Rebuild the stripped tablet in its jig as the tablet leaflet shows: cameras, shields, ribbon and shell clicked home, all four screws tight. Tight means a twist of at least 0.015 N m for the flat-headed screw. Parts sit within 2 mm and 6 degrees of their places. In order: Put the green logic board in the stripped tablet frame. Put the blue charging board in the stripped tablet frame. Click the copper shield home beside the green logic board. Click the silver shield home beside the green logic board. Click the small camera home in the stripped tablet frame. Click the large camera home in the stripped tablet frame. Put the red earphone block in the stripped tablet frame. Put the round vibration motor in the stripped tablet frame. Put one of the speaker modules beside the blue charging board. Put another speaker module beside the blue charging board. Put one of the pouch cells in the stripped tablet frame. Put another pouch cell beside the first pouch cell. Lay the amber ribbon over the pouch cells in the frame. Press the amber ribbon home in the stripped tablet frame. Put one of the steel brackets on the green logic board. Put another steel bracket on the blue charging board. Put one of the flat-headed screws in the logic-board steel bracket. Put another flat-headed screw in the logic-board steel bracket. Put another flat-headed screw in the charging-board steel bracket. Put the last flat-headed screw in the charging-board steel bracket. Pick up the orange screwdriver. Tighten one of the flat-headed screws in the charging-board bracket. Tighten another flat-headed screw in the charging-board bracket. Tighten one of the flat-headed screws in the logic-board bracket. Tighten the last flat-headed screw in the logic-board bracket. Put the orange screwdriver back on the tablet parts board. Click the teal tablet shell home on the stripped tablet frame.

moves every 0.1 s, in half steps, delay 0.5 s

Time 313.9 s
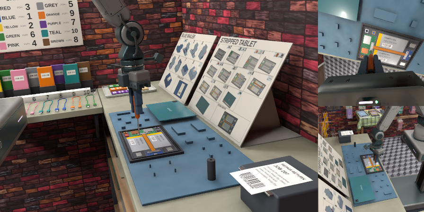C516 R479571478500600501536500407015e429441460

R498502500500622500500
R498502500500622500500
R500502500500620500500e474526548
R500502500500620502500
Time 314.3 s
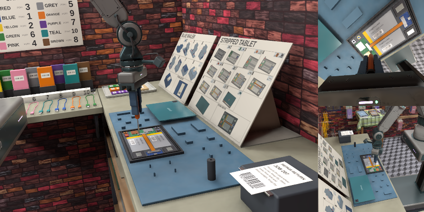C516 R479571478500600500460500408015e425442466

R500502500500622502500
R498502500500622500500
R498502500498620500500
R498502500498620500500
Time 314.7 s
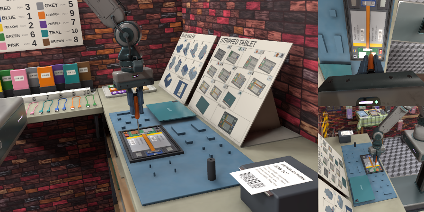C516 R479571478501600500401501483015e418447477

R500502500498612500500
R500498500500572500500
R500494500500520502500
R500494500500456500500e503490490
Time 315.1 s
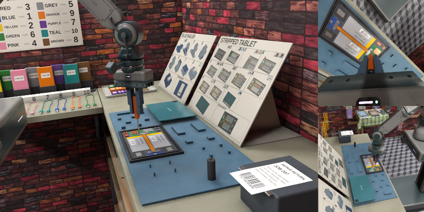C516 R479571478501600500418501557015e415451483

R498496500500406500500
R500498498500384500500
R502498498500380500500
R500498500502380500500
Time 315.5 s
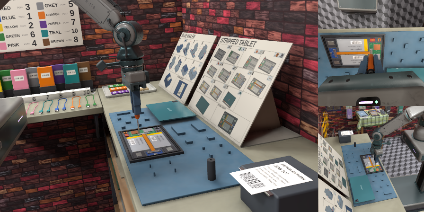C516 R479571478501600499467501594015e410456490

R498498500502380500500
R500500500500380500500e523480464
R502500500500378500500
R500500502500378500500
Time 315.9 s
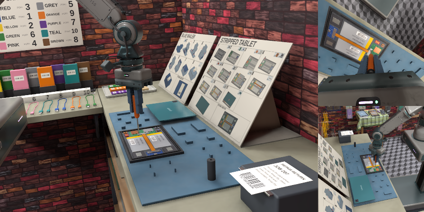C516 R479570478501600499411501546015e414450483

R500498498500380500500
R500498498500380500500
R500500500500380500500
R500500500500380500500
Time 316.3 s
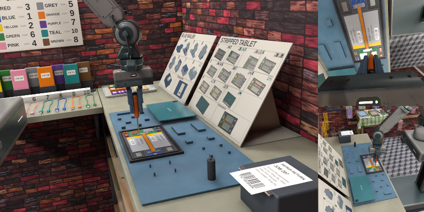C516 R478571478501600500408501460015e419445475

R500500500500380500500
R500498500500380500500e521494466
R500498500500380500500
R500500500500380500500
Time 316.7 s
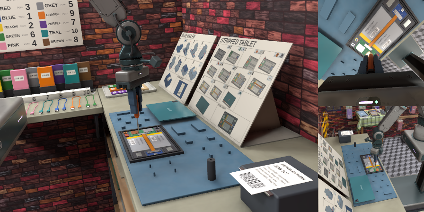C516 R478571478501600500473500404015e425442466

R500500500500380500500
R500500500500380500500
R500500500500380500500
R500500500500380500500
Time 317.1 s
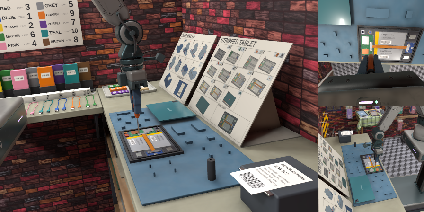C516 R478571478500600500548500412015e428441460

R498500498500380500500
R498500498500380500500e519504468
R500500500500380500500
R500500502500380500500
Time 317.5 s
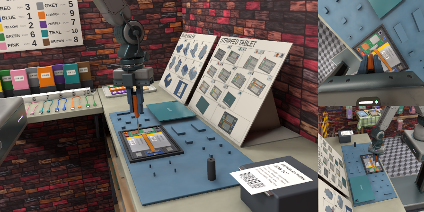C516 R478571478500600500600500492015e434440450

R500500500500380500500
R500500498500380500500
R500500500500388500500
R500500500500428500500
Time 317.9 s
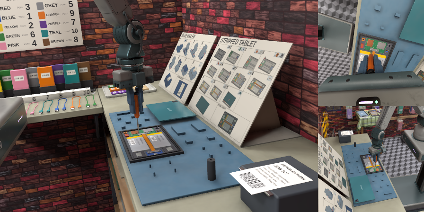C516 R478571478500600500577501564015e438441444

hold
hold
R498500500500500502500
hold
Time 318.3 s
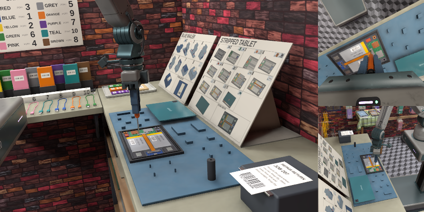C516 R478571478500600499500501600015e443442436

hold
R500504500
R500508500502502498500
R500510500502512498500
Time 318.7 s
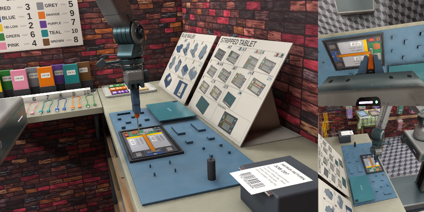C516 R478571478500600499478501598015e445444433

R500512500500520500500
R500512500500516500500
hold
hold
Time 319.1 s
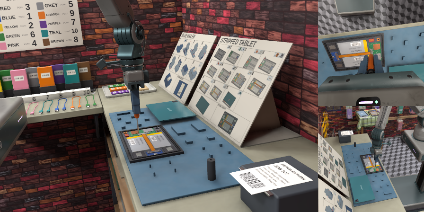C516 R478571478499600500479500598015e445444433

hold
R500512500500528500500
R500512500500558500500
R500512500500580500500
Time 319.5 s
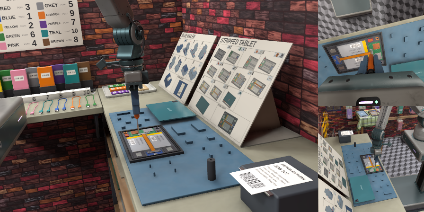C516 R478571478500600500488500599015e444444434

R500512500500590500500e484496541
R500512498500574502500
R500512498498550502500
R500512498498538500500
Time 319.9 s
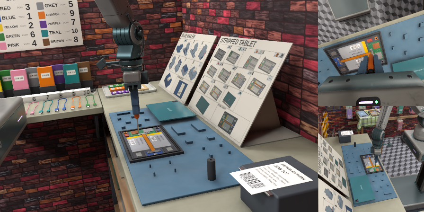C516 R478571478500600500508500600015e443443435

R498512498500534500500
R500512498500534500500
R500512498500534502500
R500512500498534502500
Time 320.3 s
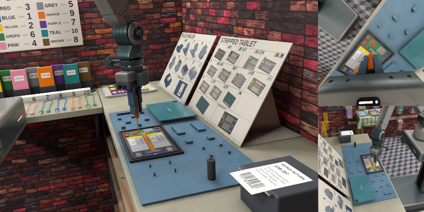C516 R478571478500600500553500585015e441442440

R498512500498534500500
R498512498500534500500
R498512498500536500500
R500512498500536502500
